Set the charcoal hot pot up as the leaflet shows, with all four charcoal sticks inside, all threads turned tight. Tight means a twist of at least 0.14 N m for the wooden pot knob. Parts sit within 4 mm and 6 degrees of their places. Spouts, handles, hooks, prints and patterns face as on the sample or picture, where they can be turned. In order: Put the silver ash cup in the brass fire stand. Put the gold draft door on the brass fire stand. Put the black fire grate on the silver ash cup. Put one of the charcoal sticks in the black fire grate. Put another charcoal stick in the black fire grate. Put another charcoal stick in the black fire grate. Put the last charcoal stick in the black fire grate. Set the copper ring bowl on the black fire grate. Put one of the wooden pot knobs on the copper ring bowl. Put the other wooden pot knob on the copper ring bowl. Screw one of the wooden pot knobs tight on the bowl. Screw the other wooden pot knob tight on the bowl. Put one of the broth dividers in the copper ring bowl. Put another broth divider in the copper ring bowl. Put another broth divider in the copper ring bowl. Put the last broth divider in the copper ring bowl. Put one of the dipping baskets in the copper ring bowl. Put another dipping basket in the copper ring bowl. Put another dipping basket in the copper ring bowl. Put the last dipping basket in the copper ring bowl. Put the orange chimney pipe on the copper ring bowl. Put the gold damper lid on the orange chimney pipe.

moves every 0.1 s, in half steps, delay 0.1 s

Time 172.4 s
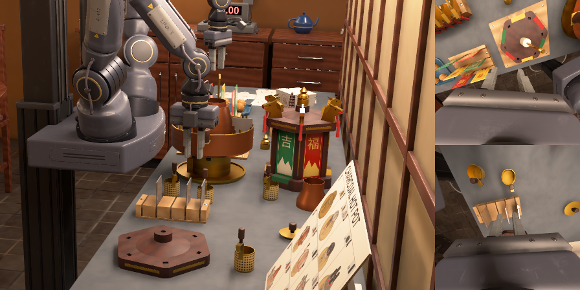C515 R490613648500600501597500476020e441494639 L500588818500600500449500414044e435490799

R489526479499486502500
hold
R500502497
R500498500498500499500
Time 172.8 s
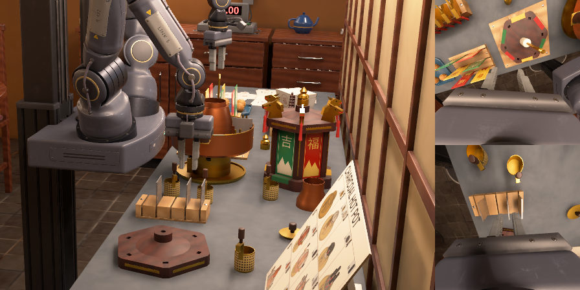C515 R487618641500600501599500488020e443495636 L500588818500600500449500414044e435490799

hold
hold
hold
R500520500
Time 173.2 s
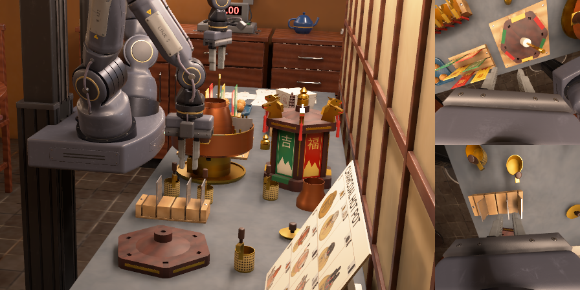C515 R488618641500600500599500488020e443495637 L500588818500600500449500414044e435490799

R502540501
R502548501
R502546501
R499544502
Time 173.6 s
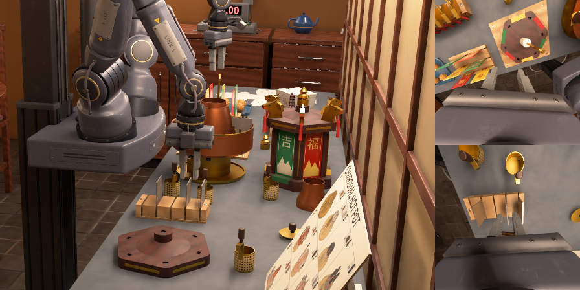C515 R488626641500600500599500488020e450498635 L500588818500600500449500414044e435490799

R497538500
R497522500
hold
hold
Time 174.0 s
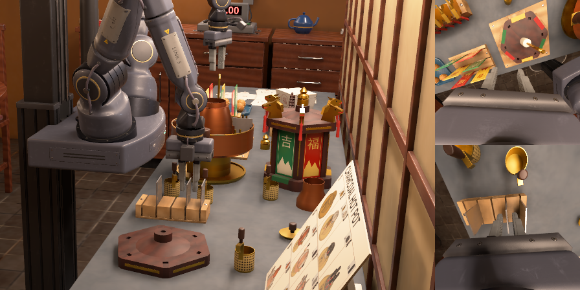C515 R488633642500600500599500488020e459502633 L500588818500600500449500414044e435490799

hold
R498498499500500500480
hold
hold
hold
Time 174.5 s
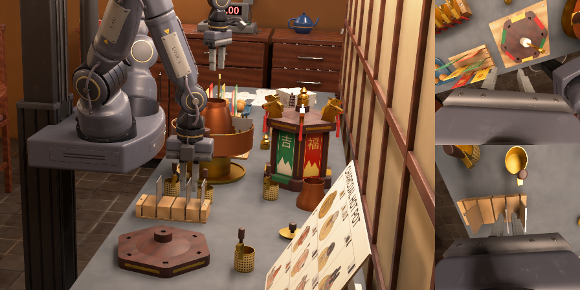C515 R488633641500600500599500488009e459502633 L500588818500600500449500414044e435490799

hold
R500500500
R500486500
R500464500
R502438501
